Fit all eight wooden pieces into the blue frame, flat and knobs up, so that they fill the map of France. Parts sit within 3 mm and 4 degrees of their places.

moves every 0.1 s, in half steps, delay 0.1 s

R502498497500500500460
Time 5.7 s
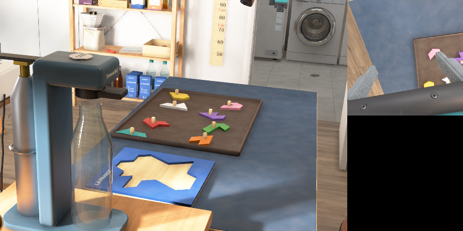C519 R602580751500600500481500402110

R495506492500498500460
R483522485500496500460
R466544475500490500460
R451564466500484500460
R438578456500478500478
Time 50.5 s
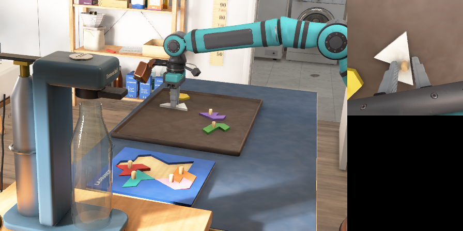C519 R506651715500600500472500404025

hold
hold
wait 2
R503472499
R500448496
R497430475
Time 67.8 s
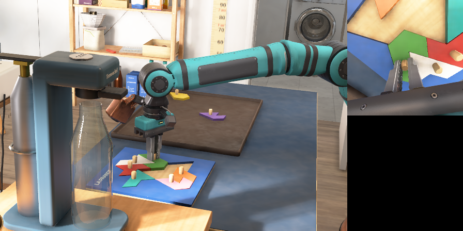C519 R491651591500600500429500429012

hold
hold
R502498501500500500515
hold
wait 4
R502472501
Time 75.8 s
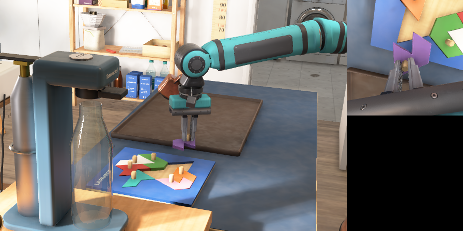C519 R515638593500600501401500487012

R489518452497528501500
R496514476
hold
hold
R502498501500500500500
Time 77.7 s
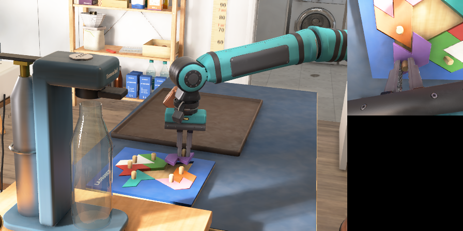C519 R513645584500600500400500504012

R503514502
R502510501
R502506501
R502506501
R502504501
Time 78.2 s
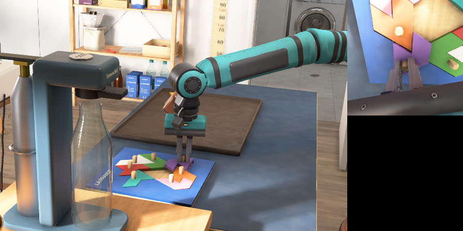C519 R513649584500600500400500504012

R502502501
hold
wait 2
R503496502
R504498505
R504500505
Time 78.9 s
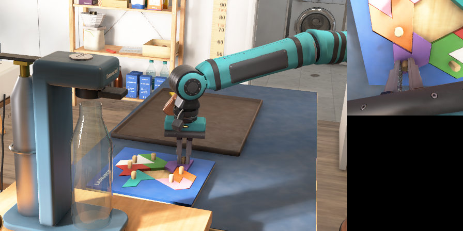C519 R513650584500600500400500504012

R502502504
R502502501
R502502501
hold
hold
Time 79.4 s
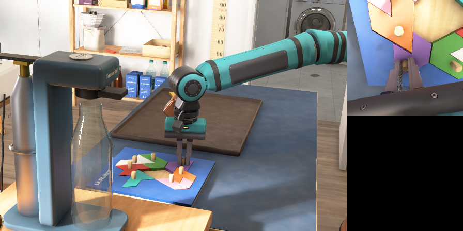C519 R513651584500600500400500504012

hold
R503498502500500500515
hold
hold
R502496501
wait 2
R502474501
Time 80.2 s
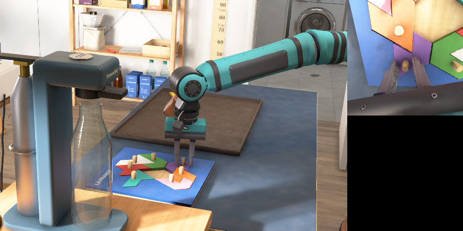C519 R513651585500600500400500504027

R501452505
R501436529
R500440558
R500456593
R498472616
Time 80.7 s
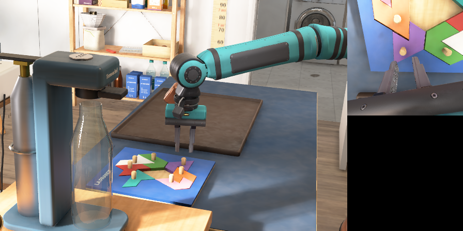C519 R513641593500600500400500504027

R497486629
R497494633
R497496633
R500496633
R500496633
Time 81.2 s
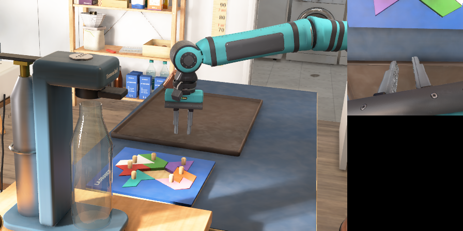C519 R512639624500600500400500504027

R499498634
R497496633
R497498633
R498496632
R499498634
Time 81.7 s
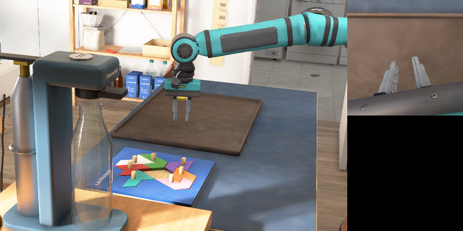C519 R511639650500600500400500504027

R499496634
R499498634
R498496632
R498498632
R498496632
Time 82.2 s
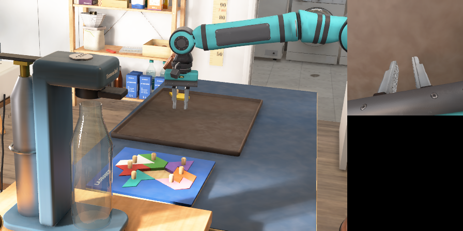C519 R510639679501600500400501504027

R497496633
R498498632
R498500632
R498498632
R498496632
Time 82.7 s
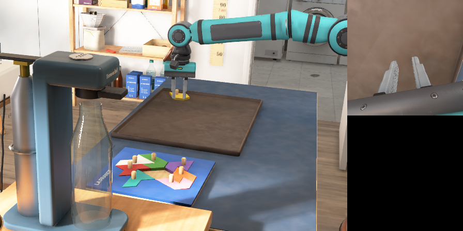C519 R509639708500600500400500504027

R498498632
R496496631
R497500629
R498500627
R499506614
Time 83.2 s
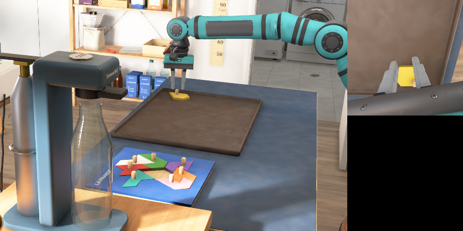C519 R508640737500600500400500504027

R500510598
R500518570
R498520546
R501516522
R500504507
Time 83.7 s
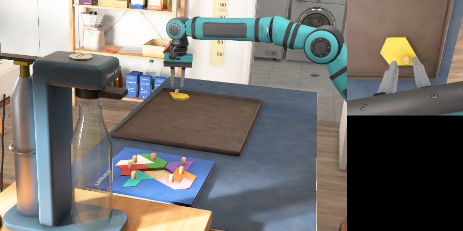C519 R508644752500600500400500504027

hold
hold
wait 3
R500498496
R501496494
R501496494
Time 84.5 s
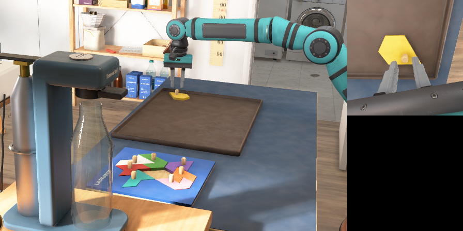C519 R507644752500600500400500504027

hold
hold
R501512498
R503526499
R503534499
R503530499
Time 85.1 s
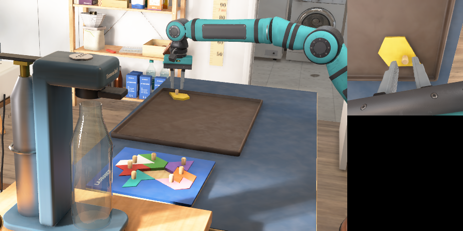C519 R508647752500600500400500504027

R502520497
R502512497
hold
hold
R501498498502500501473
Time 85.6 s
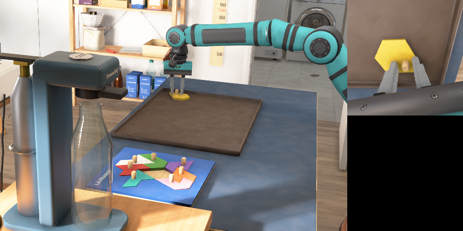C519 R508651752500600500400500504027

hold
hold
R501496498
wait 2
R501472498
R501448494
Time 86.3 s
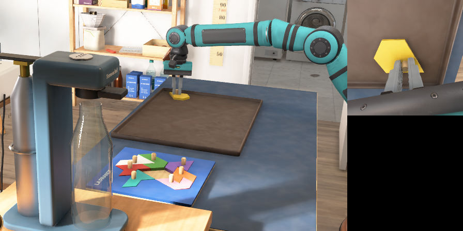C519 R508651752500600501400500504012

R500430472
R498432445500498500500
R493446410500496500500
R492466385
R489484370498494499500
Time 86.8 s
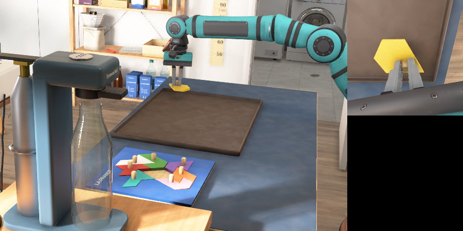C519 R507639742500600501400500502012

R490490366500492500500
R491496364498490499500
R491496364500490500500
R491496364499488502500
R488498365499488502500
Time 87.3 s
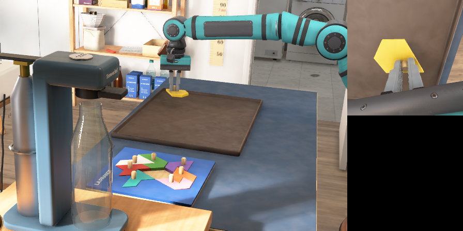C519 R504637713500600501400500496012

R490496366499488502500
R491496364498488499500
R491498364498488499500
R490496366498488499500
R490496366500490500500
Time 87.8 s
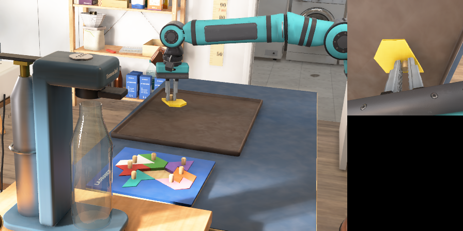C519 R502637683500600501401500487012

R490496366500490500500
R490498366499488502500
R490498366497488501500
R491498367497488501500
R491496367498488499500
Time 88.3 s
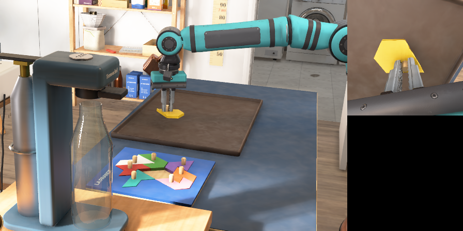C519 R499637654500600501402500478012

R491496367500488500500
R489496367500488500500
R489498367499488502500
R489498367497488501500
R491496367497488501500
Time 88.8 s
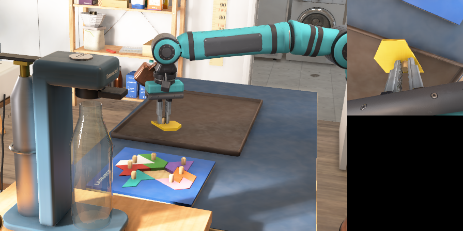C519 R496638624500600501405500470012

R491496367498488499500
R491498367500490500500
R490496368500490500500
R490498368499490502500
R490500373497490501500
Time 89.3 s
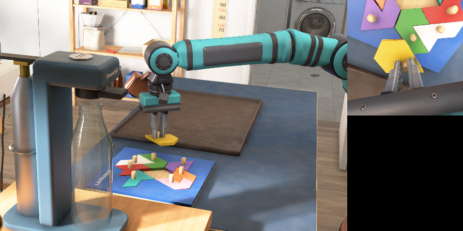C519 R494637595500600501408500462012

R493506384497492501500
R494510401498494499500
R496516428500496500500
R498520452
R500516477
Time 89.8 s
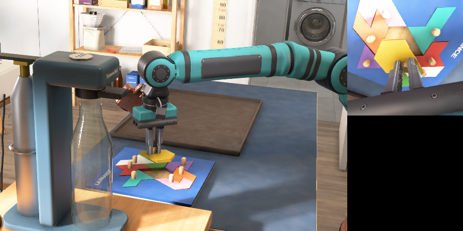C519 R492640572500600501410500457012

hold
hold
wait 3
R502496504
R501496505
hold
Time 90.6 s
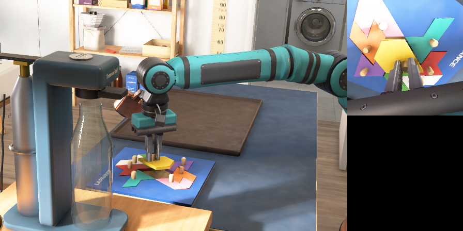C519 R492642570500600501410500457012

R502496504
hold
hold
R502508501500498500500
R502520501
R502526501
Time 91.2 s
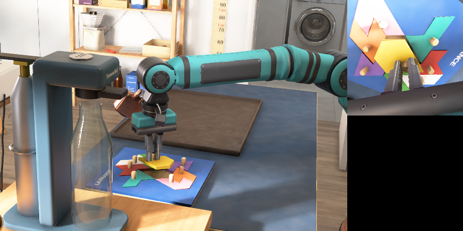C519 R492643571500600501410500456012

R503524502
R503518502
R503512502
R502508501
R502508501
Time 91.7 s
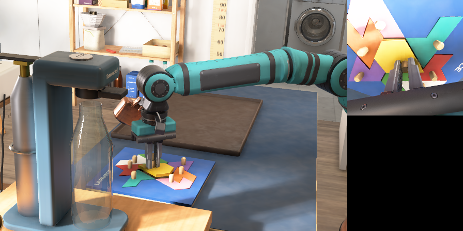C519 R492648571500600501410500456012

R502506501
R503506502
R503502502
hold
hold
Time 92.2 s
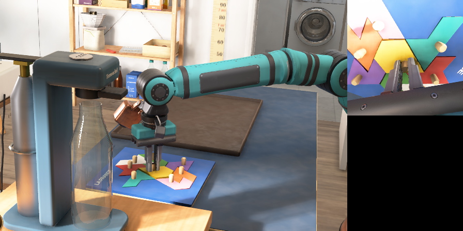C519 R492650571500600501410500456012

R502498501
R502502501
R502504501
hold
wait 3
R502498501500500500515
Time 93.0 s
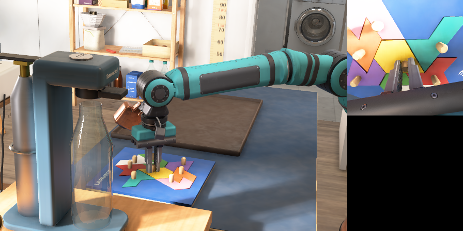C519 R492651571500600501410500456012

hold
hold
hold
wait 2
R502474501
R503448502
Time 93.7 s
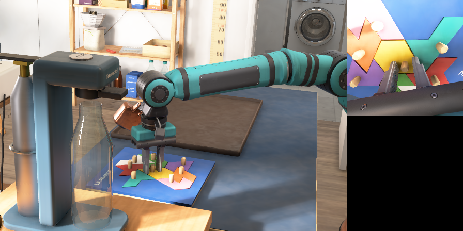C519 R492651571500600501410501456027

R513414505
R525396508500500500540
R545384515500500500540
R560388520500500500540
R571400522499500502540
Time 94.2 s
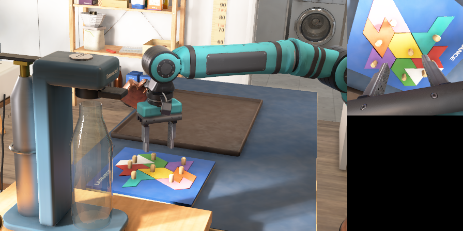C519 R498630573500600501410500456080

R571422522500500500530
R555448517
R535470512
R518484506
hold
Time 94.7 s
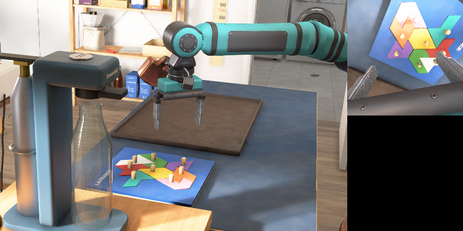C519 R508619576500600501410500456110

hold
R503496502
hold
hold
hold
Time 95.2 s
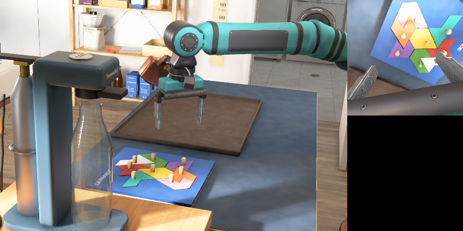C519 R509619576500600501410500456110

hold
hold
hold
hold
hold
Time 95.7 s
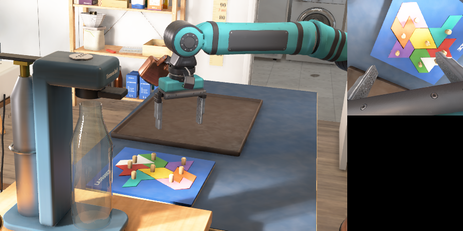C519 R509619576500600501410500456110

done
